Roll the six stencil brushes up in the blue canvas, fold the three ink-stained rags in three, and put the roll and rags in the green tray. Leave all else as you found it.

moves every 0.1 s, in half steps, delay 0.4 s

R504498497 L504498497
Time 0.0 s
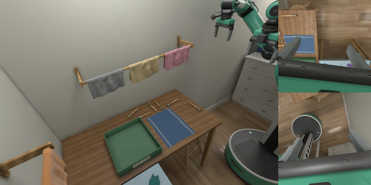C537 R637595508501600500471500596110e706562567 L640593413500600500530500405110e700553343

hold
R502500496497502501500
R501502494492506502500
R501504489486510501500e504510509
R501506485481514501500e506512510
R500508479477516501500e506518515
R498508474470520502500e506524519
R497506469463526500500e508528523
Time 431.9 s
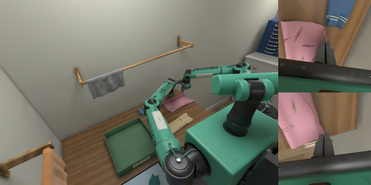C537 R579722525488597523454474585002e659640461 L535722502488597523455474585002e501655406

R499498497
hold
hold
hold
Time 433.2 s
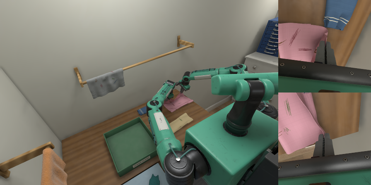C537 R578726526488597523454474585002e657642462 L535726503488596523455474585002e503658406

R512490474509500505500 L509490475511500506500
R512492474511500506500 L512490474511498506500
R511494476511500506500 L512494474511500506500
R511496476512500507500 L512498474512500507500
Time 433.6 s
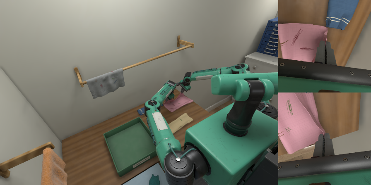C537 R579725524486595527456470584002e660641461 L536725501486596526455471584002e500657406

R512500474512500507500 L512500474512500507500
R513502473513500505500 L509502475512500507500
R512502474513500505500 L511502476513500505500
R511504476512500507500 L512502474512500507500e497494501
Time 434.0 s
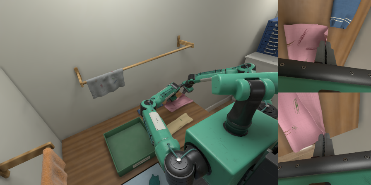C537 R582724519482592534457461582002e667640458 L538724496482592534457461581002e494654404

R511506476512500507500e524510490 L511504476512500507500e501492503
R510508478512500507500e519508490 L510508478512500507500
R509510480512500507500 L509512480512500507500
R509516480512500507500 L509514480512500507500
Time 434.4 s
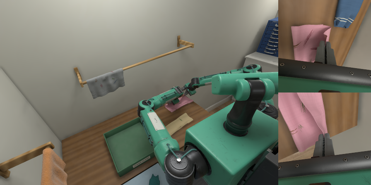C537 R585725514477587544460450577002e677642454 L541725490476587544459450576002e490652403

R511516481512500507500 L509516480511500506500
R508516481511500506500 L508516481511500506500
R507516483511500506500 L507518483511500504500
R506518485511500506500 L506520485511500504500
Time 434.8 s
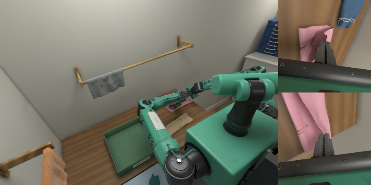C537 R587727510473581551462442572002e681644452 L543727487473581551462442572002e489652403

R507520488509502505500 L505520487509500505500
R504520489508500502500 L504518489507500504500
R502514492508500502500 L503512490505500503500
R501508494505500503500 L501508494505500503500
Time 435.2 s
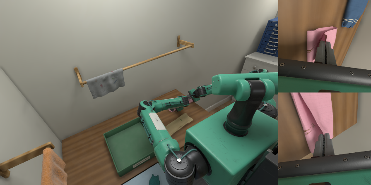C537 R589732506469575559465434566002e686649449 L545732483469575559465434566002e490655403

hold
hold
hold
L499498497
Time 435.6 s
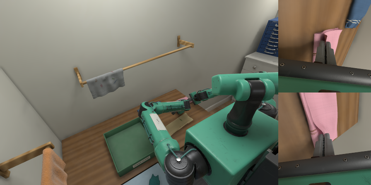C537 R590736505467571562467430563002e687653448 L546736481467571562467430563002e492658403

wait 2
R501496498 L497498496
R503496499 L496496495
R504498500 L495496493
R504496500
R504496500502500501510 L496496495500500500510
R503494499502500501506 L495494497500500500506
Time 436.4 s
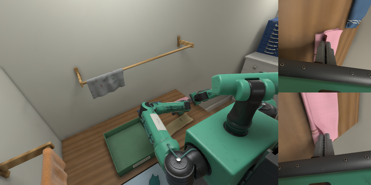C537 R590736505467571562467430563002e687653448 L546736481467571562467430563002e492658403

R501494498 L496494498500500500508
R498492499500500500506 L499494497
R498492499500500500509 L499494497500500500503
R502492496498500499500 L500492496
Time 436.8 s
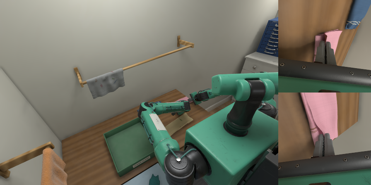C537 R591735505467571563467429563011e688653447 L545735481467571562467430563003e490657403

R504490493 L501492494
R505490487499500497500 L504490489498500499500
R505490482497500496504 L506488485496500498504
R506486481495500497500 L508486481495500497500
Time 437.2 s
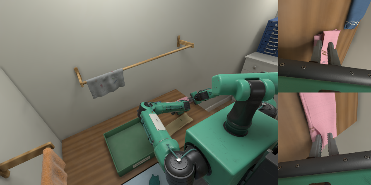C537 R591734505467571562467429563014e688652447 L545734481467571562467430563014e490657403

R508482481495500497505 L509482480495500497505e496484500
R509476480495500497500e510482494 L509478480495500497500
R509476480495500497500 L507476479495500497500
R503482486 L503484486
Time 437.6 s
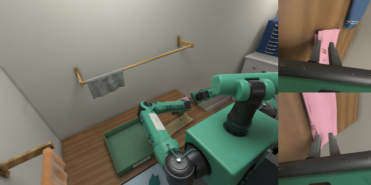C537 R592733503468573561466431564018e690651446 L546732478468573561466431564018e489655403

hold
hold
hold
hold
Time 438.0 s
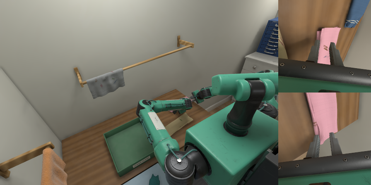C537 R594728499470575558465434567023e692648444 L548728475469576558465434567023e488652403

hold
R494490490 L496490491
R488480484500500500503 L489480483500500500503
R480468473 L480468473502500501500
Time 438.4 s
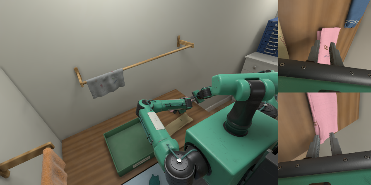C537 R594728499470576558465435567023e692648444 L548728474469576558465435567023e488652403

R473458462502500501503 L473458465503500499503
R468452458 L470452459
R467450457502500501500 L467450457502500501500
R463452455502498501500 L462452457
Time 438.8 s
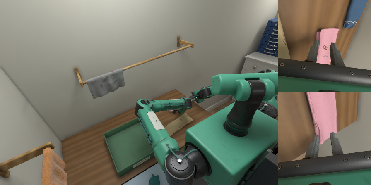C537 R592724496470576558465435567026e692647444 L546724471469575558465434567026e484649402

R459454455504498502500e476484519 L458454456504498502500e454462475
R445458454505500503500e457484529 L445460454505498503500e448464470
R432464454507500504503e437492541 L434464455507500504503e440470460
R421468452507500504500e423496545 L423468453507500504500e435472453
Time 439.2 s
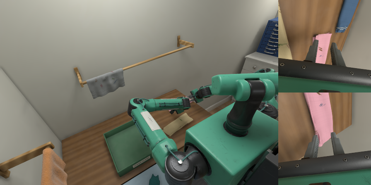C537 R584714487469575559465433566029e690645446 L539714462470575559465433566029e474642397

R418470451510500503500e411496547 L417470452509500505500
R418472451510500503500e401498544 L417472452509500505500
R418472451509500505500e399498538 L417472452508500507500
R418470451511500506500e393498533 L417472452508498507500
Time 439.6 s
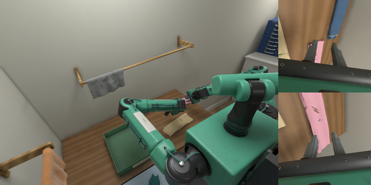C537 R570706477467571562467429563032e677642454 L524706452468571563466429562032e460634388

R418470451511500506500e392498527 L417470452511498506500
R417470452509500505500e387494520 L417470452511500506500
R417470452509500505500 L417470452509500505500
R416472454511500506500 L417472455511500506500
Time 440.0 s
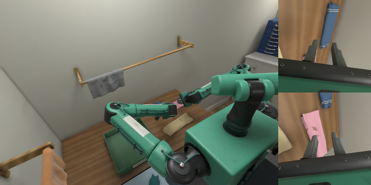C537 R554701468465566567469425558032e661642461 L508701443465566567469425558032e449630378

R415474456512500507500 L416474459512500507500
R412474461516500509500e388498492 L414474462516498509500e452504392
R411474463519500511500e390494485 L410474465518498510500e459508387
R412474466519500511500 L411472467519500511500e467516384
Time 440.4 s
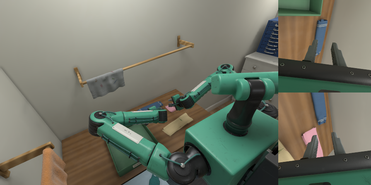C537 R535694458462559571472419552032e636641466 L489694433463559571472419552032e435626359

R412474466519498511500 L411472467519500511500e471534377
R412474466519498511500 L412474466519500511500e478550369
R411474467519500511500 L411474467521500511500
R413474468519500511500 L413474468521500511500
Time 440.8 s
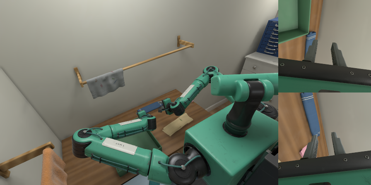C537 R515689449459547578478412542032e611641464 L469689425459548578477412542032e424627334

R417474468521500511500 L416472470521500511500
R423474474523500512500e423496453 L424474477523500512500
R430474482525500513500e432492454 L430474482525498513500
R438474489528498515500 L440474490528500515500
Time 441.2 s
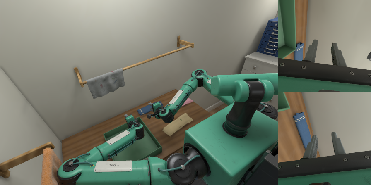C537 R494683442456532584485405528032e588640457 L449684418456532584485405528032e419636305

R444474494530498516500 L447474496530500516500
R449476497530500516500 L451474498530500516500
R456478497526500514500 L456476497528500515500
R469482494519498511500 L468482496521500511500
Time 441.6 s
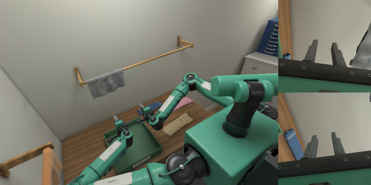C537 R475677437454508588496400507032e568640444 L430677413454508588496400507032e422644283

R480486496514498508500 L483486498514500508500e496498507
R492492498507500504500 L494490499e496496507
Le500498504
hold
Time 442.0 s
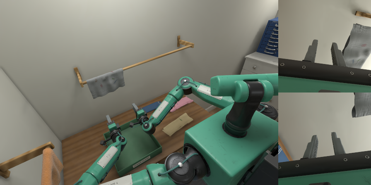C537 R465673436454488588506401489032e561640438 L420674413454487588506401489032e422646281

hold
hold
hold
R506498501 L506498501
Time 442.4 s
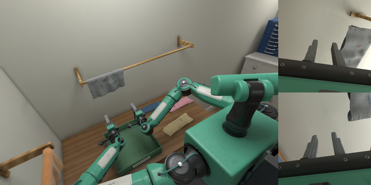C537 R463672436454483587508402485032e558641435 L419672412454483587508402485032e422646282

R508498502
hold
hold
hold
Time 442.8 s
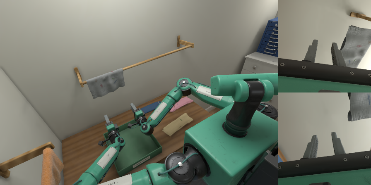C537 R463672436454483587508401485032e558641436 L419673413454483587508402485032e422646282

hold
R503498499
hold
hold
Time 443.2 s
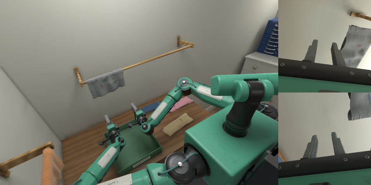C537 R464673437454483587508401485032e559640436 L419673413454483587508401485032e422646282

R503496499502500501500 L504496500
R501492503505500503500 L501490503505500503500
R498484508509500505500e500506500 L498484508509500505500
R491472516516500509500e503518504 L491476516516500509500
R489462521521500511500e503522504 L488466523523500512500
R487456525525500513500 L486460526525500513500
R485452524528500515500e496522498 L484456525527498513500
R484450521530500516500e500530500 L484454525529498514500e489498558
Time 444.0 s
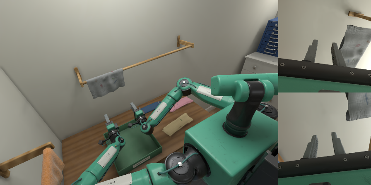C537 R463670438454477586511403480032e559642436 L418670414455477586510403480032e421645286

R487454525528500515500e498530499 L486458526528500515500e492496561
R487452525529500514500 L488456526528500515500
R488454523529500514500 L487458525528500515500
R488454518526500514500 L486460522526500514500
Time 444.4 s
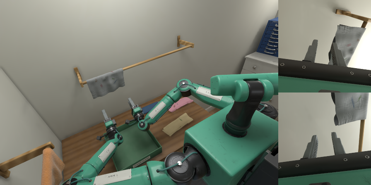C537 R459661443458456579521410461032e559646436 L414662420458456579520410461032e420646296

R489460517523500512500e497544494 L489464519525500513500e499506531
R493470512518500510500e501552498 L494472515519500508500e504504543
R500484512512500507500e498528495 L497484510513498505500
R501490503e498512495
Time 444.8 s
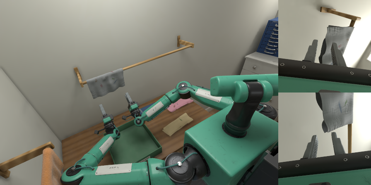C537 R455652448463438569529422445032e557647435 L411654426464438569529422445032e419646305

R503496499 L501494498
hold
hold
L504498500
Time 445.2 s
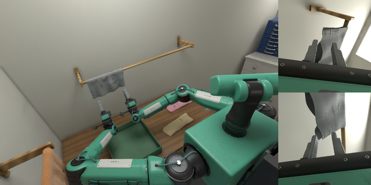C537 R453646452469426560534433434032e557653434 L408648429468426559534433434032e419647314

hold
hold
R501494498 L502496501
R500492500 L501492503
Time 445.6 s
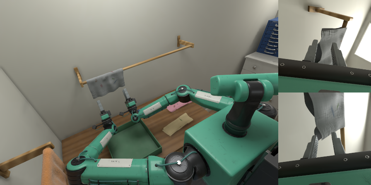C537 R453646452469426559535433434032e557654434 L408648429468426559535433434032e419646314

R498490504 L499488506499500502500
R497486505 L495484509
R498484508 L495484509
R498484508 L497484510
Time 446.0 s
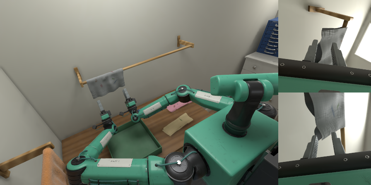C537 R452645452469426559535433434032e557654434 L408648430468426559535433434032e419646314

R498486508 L499484511
R498486508 L498484508
R500486509 L498484508
R501486507 L498484508
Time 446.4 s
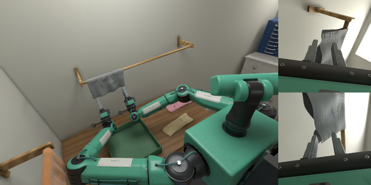C537 R451643453469426559535433434032e556653433 L407645431469426559535433434032e419646315

R502488505 L499488506
R501492503 L501492503
hold
hold
